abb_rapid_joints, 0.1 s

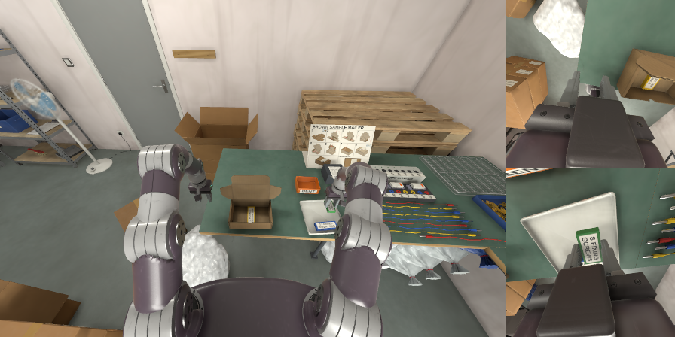R joints 25 64 6 66 -1 44 -24, 530 -410 80, -1 -1 -100, -1 -100 1, 39. L joints 7 47 5 90 0 36 -7, 518 239 145, 1 0 -100, -1 -100 0, 40. Torso joints 843. Base. Camera 26 -2 843, 71 0 -70, 0 -100 0
T_ROB_R: MoveAbsJ [25.0,64.3,6.2,65.6,-0.8,44.0,-23.9], vmax, fine, tool0;
T_ROB_R: g_MoveTo 38.8;
T_ROB_L: MoveAbsJ [6.5,47.4,4.9,90.5,0.3,36.4,-7.2], vmax, fine, tool0;
T_ROB_L: g_MoveTo 39.6;
Set_torso [843.4];
Set_base [0.0,0.0,0.0];

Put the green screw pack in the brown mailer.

T_ROB_R: MoveAbsJ [20.3,59.2,5.0,78.2,-0.7,38.1,-19.2], vmax, fine, tool0;
T_ROB_R: g_MoveTo 36.4;
T_ROB_L: MoveAbsJ [6.5,46.0,8.4,88.3,0.3,36.5,-7.2], vmax, fine, tool0;
Set_torso [845.5];
Set_base [0.0,-0.1,0.0];
